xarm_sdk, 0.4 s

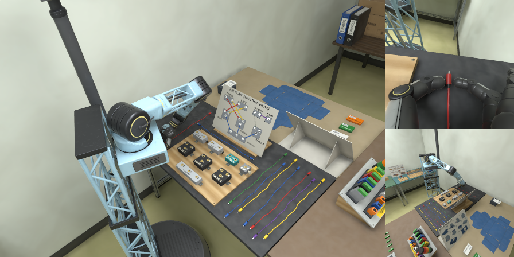R 177 518 13, -75 -17 -63, -34 93 15, 17, tips 0 -22 158, 30 125 156, 0 19 160, -30 125 156. Camera 100 -960 1393, 17 74 -66, 94 -32 -11
arm.set_servo_cartesian([177.2, 518.1, 13.2, 166.6, -49.3, -149.5])
arm.set_gripper_position(95)
arm.move_thumb(0.0, -21.7, 157.6)
arm.move_index(30.3, 125.1, 156.4)
arm.move_middle(0.0, 18.6, 159.9)
arm.move_ring(-30.3, 125.0, 156.5)

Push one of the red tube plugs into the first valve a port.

arm.set_servo_cartesian([177.2, 517.9, 10.1, 166.5, -49.2, -149.4])
arm.set_gripper_position(94)
arm.move_thumb(0.0, -21.4, 158.2)
arm.move_middle(0.0, 18.8, 160.0)
arm.move_ring(-30.3, 125.1, 156.4)
